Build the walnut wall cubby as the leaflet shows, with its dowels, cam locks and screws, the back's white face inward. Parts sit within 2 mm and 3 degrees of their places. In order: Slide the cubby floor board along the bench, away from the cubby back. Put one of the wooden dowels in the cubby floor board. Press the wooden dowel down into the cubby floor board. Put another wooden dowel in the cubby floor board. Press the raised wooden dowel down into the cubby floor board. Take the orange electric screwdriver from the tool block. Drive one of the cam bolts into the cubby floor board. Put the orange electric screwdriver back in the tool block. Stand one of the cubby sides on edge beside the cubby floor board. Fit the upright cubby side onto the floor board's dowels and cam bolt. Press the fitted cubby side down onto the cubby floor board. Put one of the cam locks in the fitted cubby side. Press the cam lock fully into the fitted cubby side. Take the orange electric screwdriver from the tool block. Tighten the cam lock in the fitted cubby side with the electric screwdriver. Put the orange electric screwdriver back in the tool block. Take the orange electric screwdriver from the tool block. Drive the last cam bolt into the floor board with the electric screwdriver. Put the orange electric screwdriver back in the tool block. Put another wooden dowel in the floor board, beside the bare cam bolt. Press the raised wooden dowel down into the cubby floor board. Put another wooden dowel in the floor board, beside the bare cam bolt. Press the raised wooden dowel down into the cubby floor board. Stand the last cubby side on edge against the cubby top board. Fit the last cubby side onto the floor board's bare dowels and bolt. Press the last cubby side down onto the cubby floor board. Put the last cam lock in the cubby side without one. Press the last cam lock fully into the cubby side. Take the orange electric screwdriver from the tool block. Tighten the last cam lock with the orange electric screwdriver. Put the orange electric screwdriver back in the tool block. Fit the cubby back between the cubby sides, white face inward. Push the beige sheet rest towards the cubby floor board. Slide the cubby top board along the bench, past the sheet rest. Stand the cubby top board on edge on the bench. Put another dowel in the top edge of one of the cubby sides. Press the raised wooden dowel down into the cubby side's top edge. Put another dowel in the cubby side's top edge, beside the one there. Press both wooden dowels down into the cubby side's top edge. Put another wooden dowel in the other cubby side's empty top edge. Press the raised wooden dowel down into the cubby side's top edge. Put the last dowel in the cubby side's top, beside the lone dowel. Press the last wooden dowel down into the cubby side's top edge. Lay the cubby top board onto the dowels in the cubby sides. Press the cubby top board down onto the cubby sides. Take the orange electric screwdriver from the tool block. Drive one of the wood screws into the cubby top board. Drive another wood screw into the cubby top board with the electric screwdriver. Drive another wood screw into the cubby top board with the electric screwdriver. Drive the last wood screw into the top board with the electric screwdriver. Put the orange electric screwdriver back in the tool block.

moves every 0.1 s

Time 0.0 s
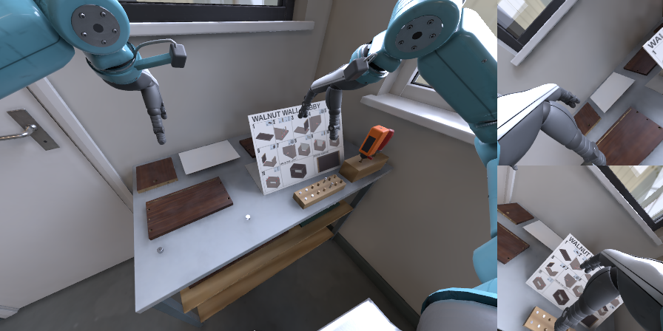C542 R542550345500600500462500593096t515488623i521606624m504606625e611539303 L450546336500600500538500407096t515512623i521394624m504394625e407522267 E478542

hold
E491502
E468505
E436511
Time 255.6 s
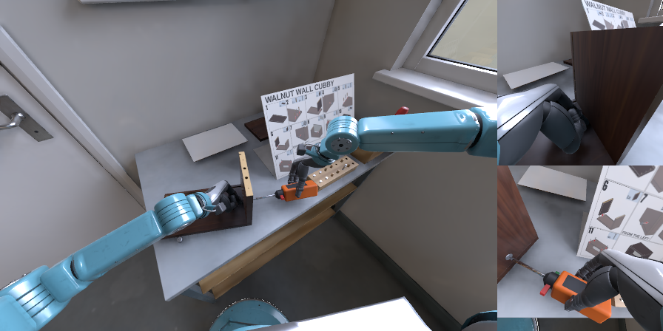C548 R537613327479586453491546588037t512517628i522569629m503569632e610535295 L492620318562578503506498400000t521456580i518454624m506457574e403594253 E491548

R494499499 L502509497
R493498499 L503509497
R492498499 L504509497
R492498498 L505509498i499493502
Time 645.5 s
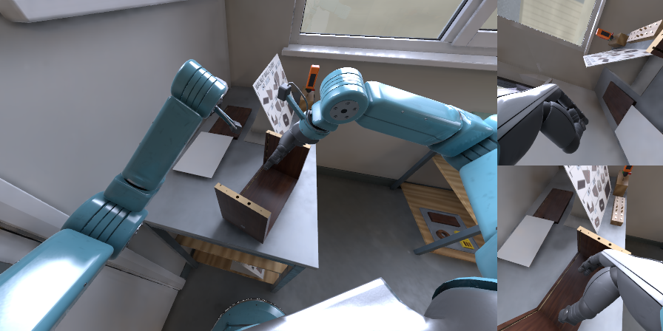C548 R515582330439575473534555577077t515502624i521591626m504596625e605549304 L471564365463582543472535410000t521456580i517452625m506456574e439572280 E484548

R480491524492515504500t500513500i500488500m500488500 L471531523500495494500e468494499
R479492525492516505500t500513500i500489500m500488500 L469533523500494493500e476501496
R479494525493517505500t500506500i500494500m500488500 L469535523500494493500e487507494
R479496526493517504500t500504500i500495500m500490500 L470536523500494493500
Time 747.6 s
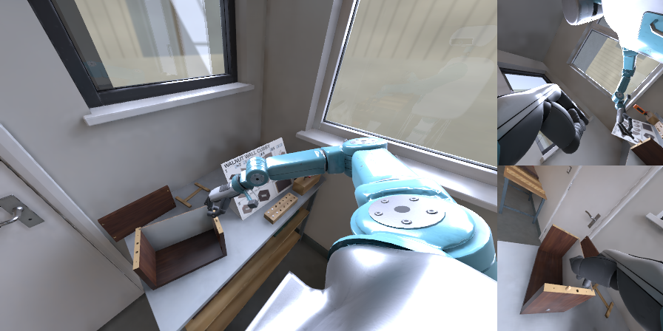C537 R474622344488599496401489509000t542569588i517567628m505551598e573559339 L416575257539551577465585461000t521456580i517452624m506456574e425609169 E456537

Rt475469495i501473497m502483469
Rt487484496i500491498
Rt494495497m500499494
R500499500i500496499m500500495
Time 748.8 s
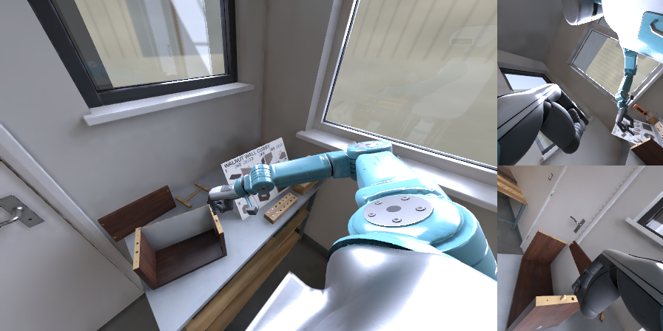C537 R471621345472596499406473519000t521544580i517548625m506544575e576561337 L416575257539551577465585461000t521456580i517452624m506456574e425609169 E456537

R500506500
hold
hold
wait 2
R501504501500501500500
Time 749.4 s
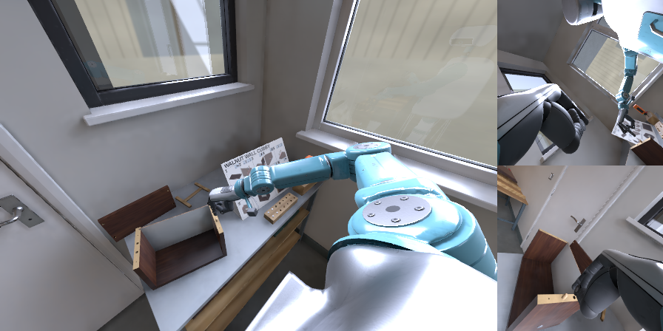C537 R471623345472596499406473519000t521544580i517548625m506544575e576561337 L416575257539551577465585461000t521456580i517452624m506456574e425609169 E456537

R501509501
R501510500
R500509500
R500508500
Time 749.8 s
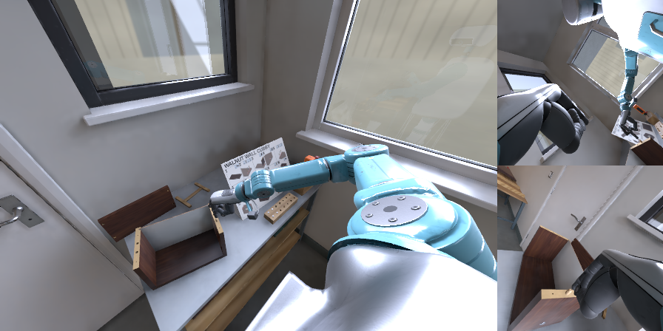C537 R471627345472596499406473520000t521544580i517548625m506544575e576563337 L416575257539551577465585461000t521456580i517452624m506456574e425609169 E456537

R500508500
R500508500
R500508500
R500509500
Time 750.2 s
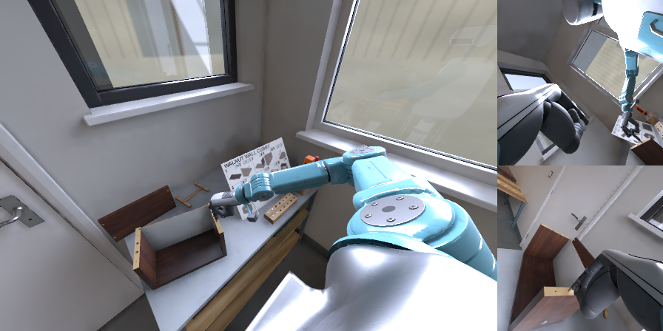C537 R471629345471596499406472520000t521544580i517547624m506544575e575565337 L416575257538551577465585461000t521456580i517452624m506456574e425609169 E456537

R501511500
R501514500
R502518500
R503520500
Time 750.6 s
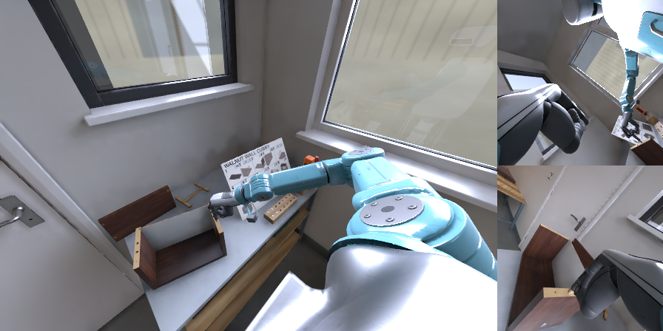C537 R470629346470595499407470520000t521544580i518545624m506544575e574566337 L415575257538551577465585461000t521456580i517452624m506456574e425609169 E456537

R503522500i499504501
R504523500
Ri499504501
R505522499
Ri499505502
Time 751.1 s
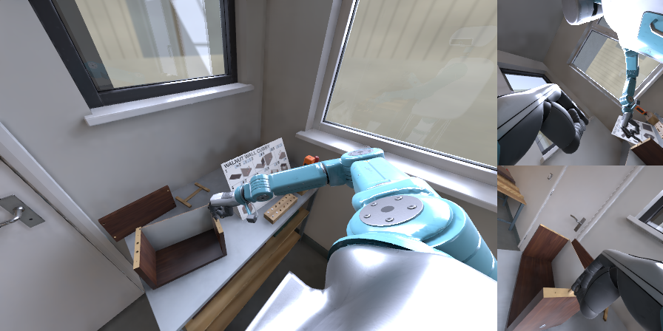C537 R469629346469595500407470520000t521544580i518545623m506544575e574566338 L416575257538551577465585461000t521456580i517452624m506456574e425609169 E456537

hold
Ri499505502
Ri499506503
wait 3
R504515500i499505502
R504508500
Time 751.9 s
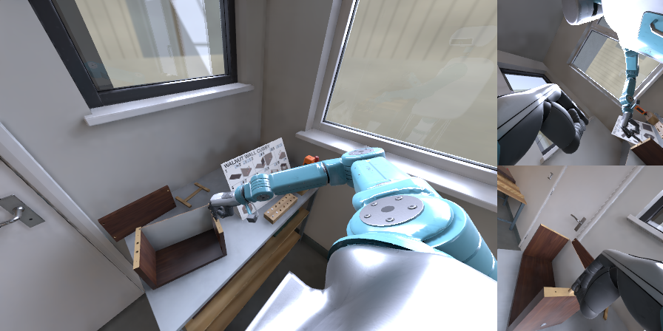C537 R470629345470596499406471520000t521544580i517547624m506544575e574565337 L416575257538551577465585461000t521456580i517452624m506456574e425609169 E456537

R503498500i500503501
R502489500i499504501
R500484500
R500485499i500499500
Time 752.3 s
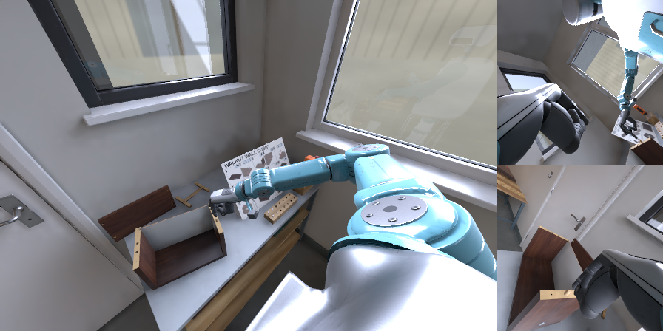C537 R471624345472596499406473520000t521544580i517551625m506544575e576563337 L416575257538551577465585461000t521456580i517452624m506456574e425609169 E456537

R500491499i501497499
hold
Ri500499500
Ri500499500
hold
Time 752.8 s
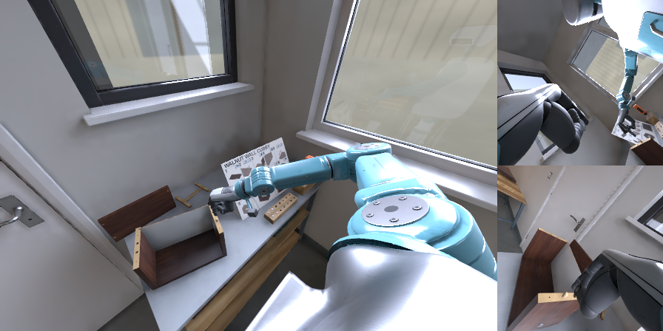C537 R471623345472596499406473520000t521544580i517548625m506544575e576562337 L416575257538551577465585461000t521456580i517452624m506456574e425609169 E456537

Rt499500508i499507502
Rt497491529i497527504
Rt495467542i497546502
Rt495449533i499548497
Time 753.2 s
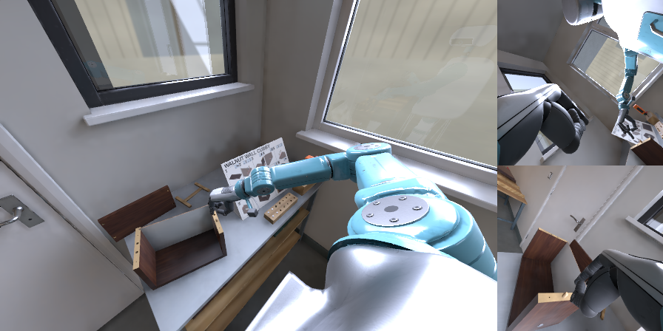C537 R471623345472596499406473520007t519535609i515571629m506544575e576562337 L416575257538551577465585461000t521456580i517452624m506456574e425609169 E456537

Rt497455515i500534495
Rt499472500
hold
hold
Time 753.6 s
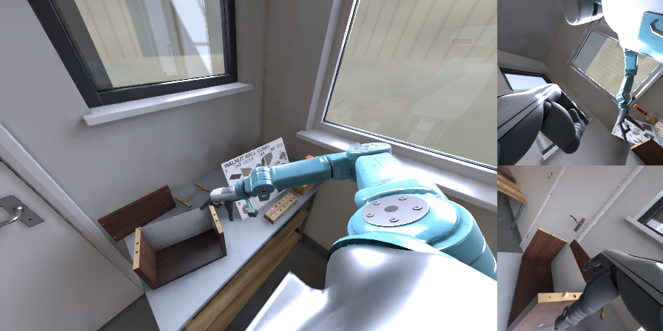C537 R471623345472596499406473520070t515489623i515605624m506544575e576562337 L416575257539551577465585461000t521456580i517452624m506456574e425609169 E456537

hold
R503503507499503499500t499509501i500495501
R506507514498507498500t499515501i500489501
R511512522497511498500t500515501i500488501
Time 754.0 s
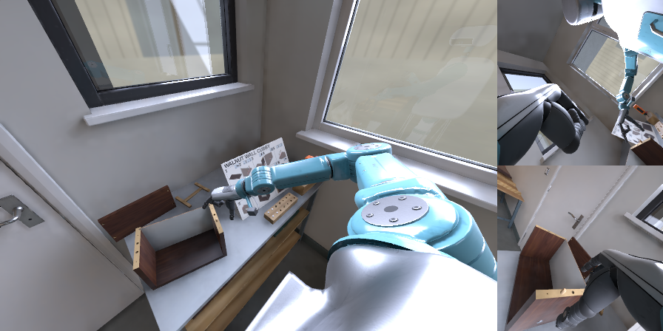C537 R472624348473596499407475525060t515496624i515599625m506544575e576562337 L416575257539551577465585461000t521456580i517452624m506456574e425609169 E456537

R515516528497514497500t500512500i500487500
R519518532497516496500t500512500i500487500
R521518533497517496500t500513500i500487500e502500499
R524518532497518496500t500512500i500487500
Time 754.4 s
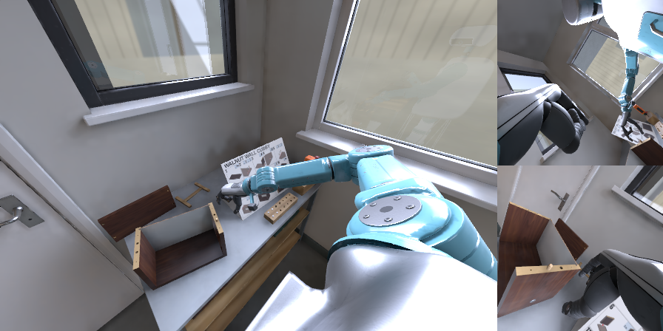C537 R479631358477597499412480543039t515510624i515584625m506544575e578563336 L416575257538551577465585461000t521456580i517452624m506456574e425609169 E456537

R526517532497518496500t500510500i500488500
R529518530497518496500t500509500i500488500
R531517528497518496500t500509500i500488500
R534517526498518496500t500510500i500495500
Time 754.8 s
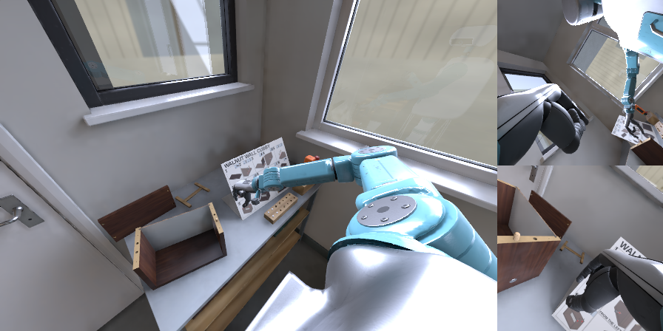C537 R492639373483599499427488568016t515524625i515567625m506544575e580563335 L416575257538551577465585461000t521456580i517452624m506456574e425609169 E456537

R536517526498518495500t500504500i500495500
R538516524498517495500t500504500
R539515523498517496500t501509497i502488497m500500499
R542515521499518496500t500502500i500499500
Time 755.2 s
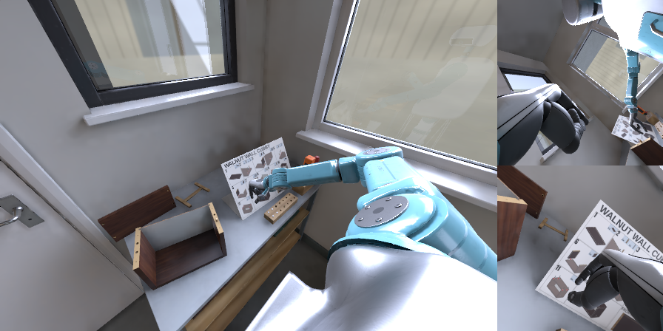C537 R508646383490599500446495584005t515532624i516560625m506544574e582563333 L416575257538551577465585461000t521456580i517452624m506456574e425609169 E456537

R544514519499518496500
R546513518499518495500
R547512516499517495500m500500501
R545512514499516496500
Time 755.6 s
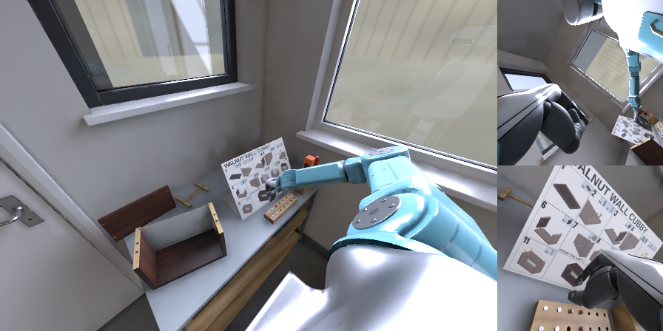C537 R527651391496600500470499595007t515531625i515562625m506544574e585562332 L416575257538551577465585461000t521456580i517452624m506456574e425609169 E456537

R541512512500515496500
R529516508500511497500
R515519504500506498500
R505516501
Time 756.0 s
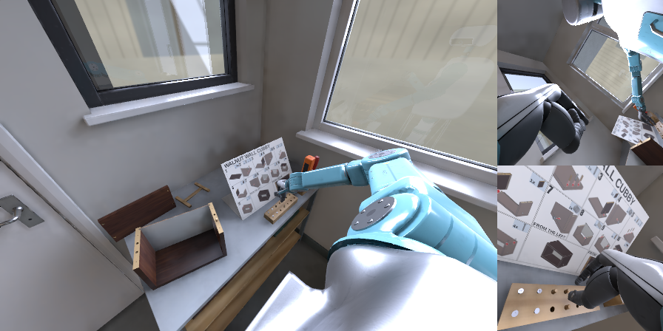C537 R540658395499600500486500599007t515531625i515562626m506544575e585564331 L416575257538551577465585461000t521456580i517452624m506456574e425609169 E456537

R502510500
hold
hold
R499500500
hold
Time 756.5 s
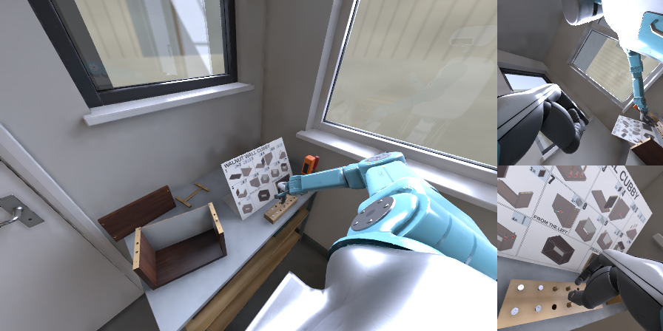C537 R541661395500600500486500599007t515531625i515562626m506544575e584566331 L416575257539551577465585461000t521456580i517452624m506456574e425609169 E456537

hold
R500500500
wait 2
R499506502
R499512505
R499514504e491509502
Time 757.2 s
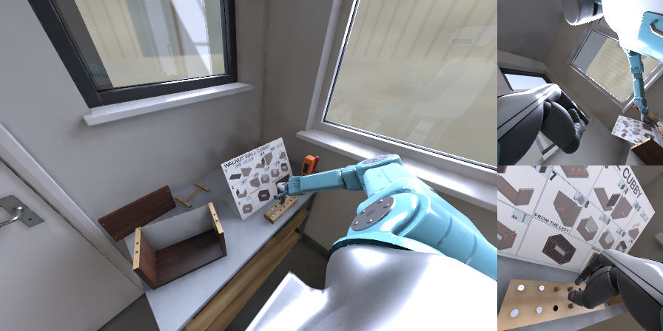C537 R540663396500600500486500599007t515531625i515562626m506544575e583568331 L416575257538551577465585461000t521456580i517452624m506456574e425609169 E456537

R499512501
hold
R500503499
hold
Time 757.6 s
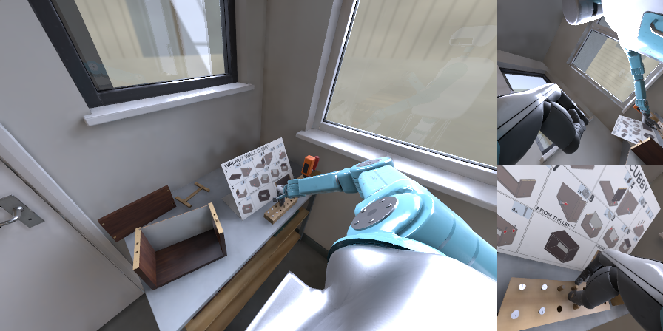C537 R540666396500600500486500599007t515531625i515562626m506544575e581570332 L416575257539551577465585461000t521456580i517452624m506456574e425609169 E456537

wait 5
Rt500506500i500495500
hold
Rt500506500i501494500
Rt500506500i501494500
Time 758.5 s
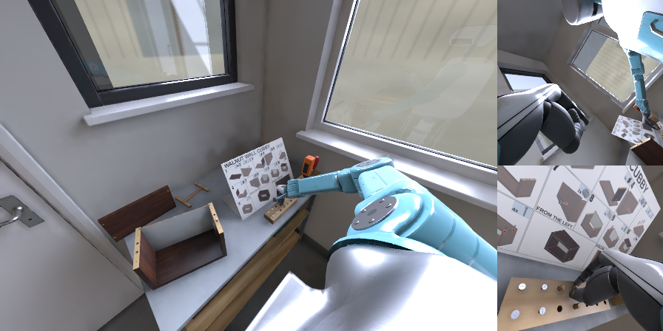C537 R540666396500600500486500599000t515536625i516558626m506544575e581570332 L416575257539551577465585461000t521456580i517452624m506456574e425609169 E456537

Rt500502500i500498500
R500500500t501505498i501494498m500500499
Rt501509496i501490496m500500497
Rt501512495i502488495
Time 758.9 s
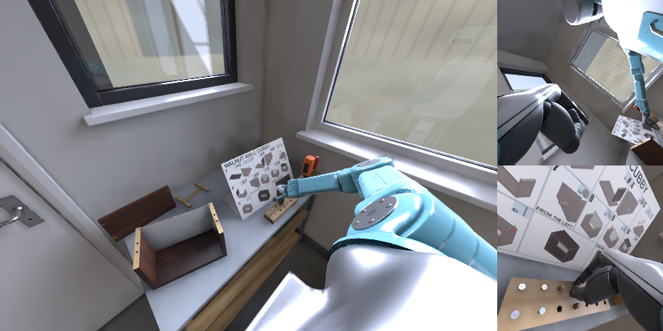C537 R540666396500600500486500599000t515537625i516556626m506544574e581570332 L416575257539551577465585461000t521456580i517452624m506456574e425609169 E456537

Rm500500497
Rt501513496i502488496m500500497
Rm500500497
Rt501508498i501491497m500500497
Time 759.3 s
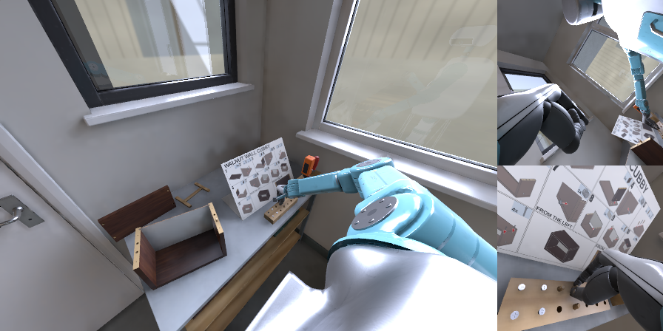C537 R540666396500600500486500599000t515538624i516556626m506544570e581570332 L416575257539551577465585461000t521456580i517452624m506456574e425609169 E456537

Rt501505499i501494498m500500497
Rt502511496i501499499
Rt502512496i501499500
hold
